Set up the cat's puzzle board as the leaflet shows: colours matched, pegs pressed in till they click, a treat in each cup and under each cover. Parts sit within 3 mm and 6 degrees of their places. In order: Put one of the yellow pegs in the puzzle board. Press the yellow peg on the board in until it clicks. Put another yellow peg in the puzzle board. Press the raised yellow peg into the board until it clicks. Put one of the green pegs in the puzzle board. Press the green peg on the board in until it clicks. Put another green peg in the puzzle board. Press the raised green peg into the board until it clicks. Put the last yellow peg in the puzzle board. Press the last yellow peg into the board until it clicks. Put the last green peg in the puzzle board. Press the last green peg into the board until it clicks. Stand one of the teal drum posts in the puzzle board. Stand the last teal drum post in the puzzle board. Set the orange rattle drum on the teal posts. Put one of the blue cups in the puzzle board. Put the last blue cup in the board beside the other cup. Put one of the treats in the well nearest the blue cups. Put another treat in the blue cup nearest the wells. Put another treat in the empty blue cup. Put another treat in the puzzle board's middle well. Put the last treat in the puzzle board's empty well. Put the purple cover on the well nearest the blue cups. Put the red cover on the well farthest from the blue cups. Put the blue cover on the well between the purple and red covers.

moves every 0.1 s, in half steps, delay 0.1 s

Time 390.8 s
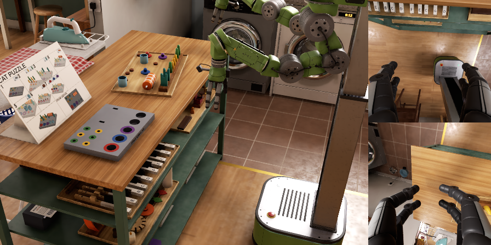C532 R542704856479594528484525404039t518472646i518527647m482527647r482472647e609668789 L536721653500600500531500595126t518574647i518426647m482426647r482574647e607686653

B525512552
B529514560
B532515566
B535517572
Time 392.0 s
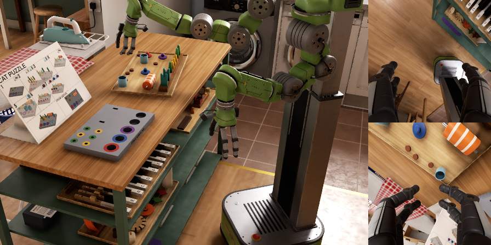C532 R427704740467594511542525413039t518472646i518527647m482527647r482472647e524668729 L539721570500600500470500595126t518574647i518426647m482426647r482574647e598686614

B534517571
B530515564
B527513557
B523511548
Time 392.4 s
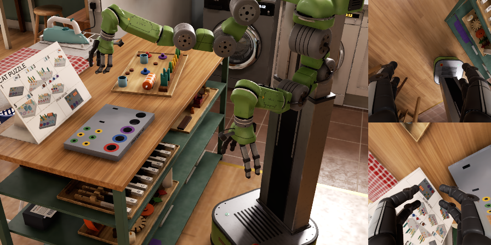C532 R407704689466594504559525423039t518472646i518527647m482528647r482472647e504668696 L551721545500600500451500587126t518574647i518426647m482426647r482574647e600686600

B520509540
B515507530
B510505521
B505502511
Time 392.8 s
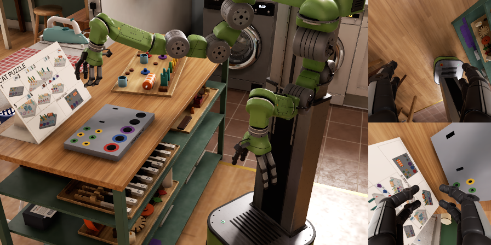C532 R401704660466594501567525430039t518472646i518528647m482528647r482472647e496668676 L560721533500600500442500582126t518574647i518426647m482426647r482574647e603686592

hold
hold
hold
hold
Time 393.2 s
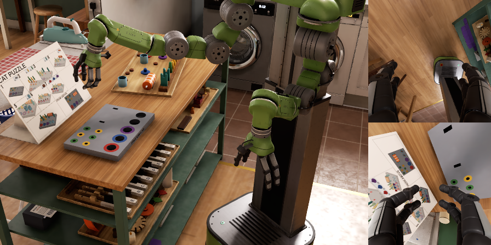C532 R401704658465594500568525431039t518472646i518528647m482528647r482472647e494669673 L561721533500600500441500581126t518574647i518426647m482426647r482574647e603686591

hold
hold
hold
hold
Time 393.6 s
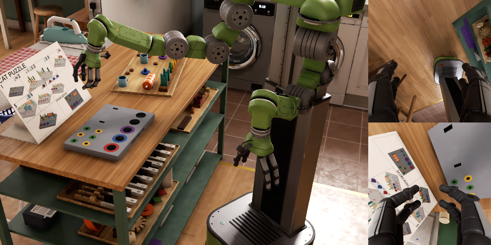C532 R400704657466594500568525431039t518472646i518528647m482528647r482472647e494668673 L560721532500600500441500581126t518574647i518426647m482426647r482574647e603686591

R504498505
R501498522500498497500
R498500544504496495500
R499504568504494492500
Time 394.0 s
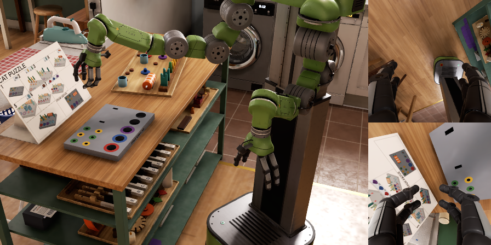C532 R400704660467594500569524431039t518472646i518528647m482528647r482472647e494668673 L561721532500600500441500581126t518574647i518426647m482426647r482574647e603686591

R500506586506492491500
R505508602507492490500
R511510610508492487500
R516510614508490487500
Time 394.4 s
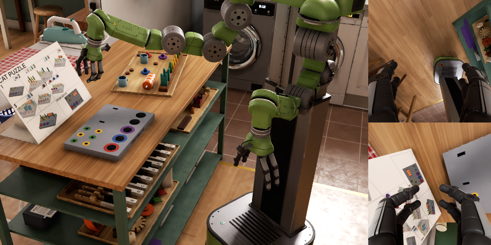C532 R401706679474596502574522436039t518472646i518528647m482528647r482472647e492666681 L560721532500600500441500581126t518574647i518426647m482426647r482574647e603686591

R520510613509490488500
R525510612509492488500
R529510611509492488500e501498544
R533508610510492490500e505502544
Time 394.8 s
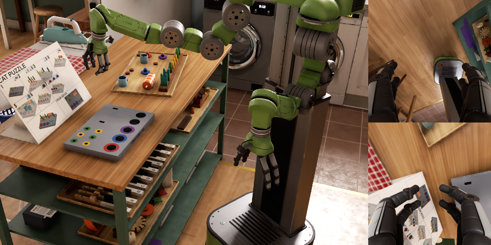C532 R405709703482598506580518443039t518472646i518528647m482528647r482472647e491664691 L560721532500600500441500581126t518574647i518426647m482426647r482574647e603686591

R538508609510492490500
R544508607510492490500
R547508605508492491500e511508542
R550508603510492490500e512508539
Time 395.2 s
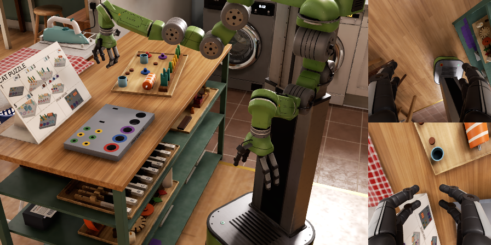C532 R414711729489599512585515450039t518472646i518528647m482528647r482472647e494665702 L560721532500600500441500581126t518574647i518426647m482426647r482574647e603686591

R552506601510492490500e513502538
R556506600510492490500e518502537
R559508598510492490500
R563508596510492490500e521514534
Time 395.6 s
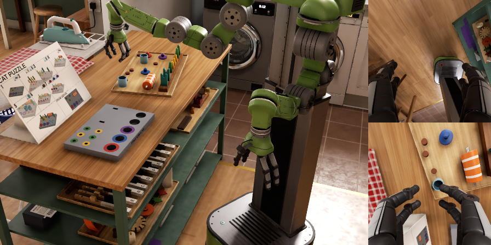C532 R424713748495598517589512455039t518472646i518528647m482528647r482472647e497665708 L560721532500600500441500581126t518574647i518426647m482426647r482574647e603686591

R565506596510492490500e523516533
R570506592508492491500
R571504590510492493500
R575508586511492492500
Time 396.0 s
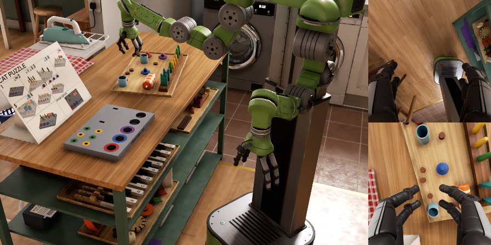C532 R438715769500597523592509461039t518472646i518528647m482528647r482472647e503668715 L560721533500600500441500581126t518574647i518426647m482426647r482574647e603686591

R578508584511492492500
R583508583511492492500
R585508579511492492500
R588508573513492490500
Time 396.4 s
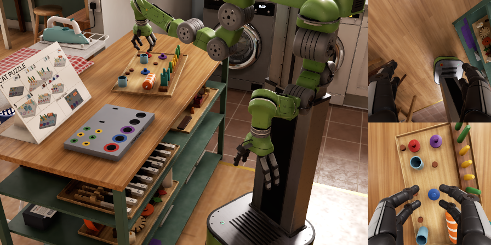C532 R457717789504595531595506469039t518472646i518528647m482528647r482472647e513672721 L560721532500600500441500581126t518574647i518426647m482426647r482574647e603686590

R592510571513492490500
R595510566512492493500
R596514560512492493500
R591516551512492493500
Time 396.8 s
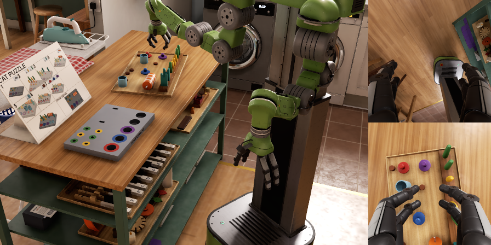C532 R474719801507592538597503474039t518472646i518528647m482528647r482472647e520676722 L560721533500600500441500581126t518574647i518426647m482426647r482574647e603686590

R579516541510492493500
R565520529508494494500
R549520521506496495500
R530520510e517506492
